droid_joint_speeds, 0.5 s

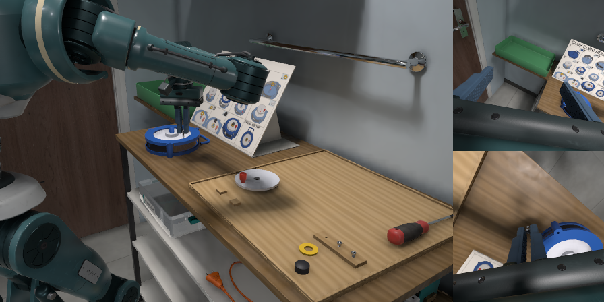R joints 54 58 -63 117 -108 95 -135, 392 -251 110, 0 0 -100, -16 99 0, 8. L joints 29 82 -2 137 -112 56 36, 450 265 417, 87 -31 -38, -34 -94 -1, 110. Torso joints 384. Base. Camera -541 -697 459, 88 30 -38, 32 -95 0

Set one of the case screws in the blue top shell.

[0.10, -0.46, -0.17, -0.34, -0.16, 0.01, -0.39, 1.00, 0.01, 0.00, 0.00, 0.00, 0.00, 0.00, 0.00, 0.00, 0.000, 0.000, 0.000, 0.000]
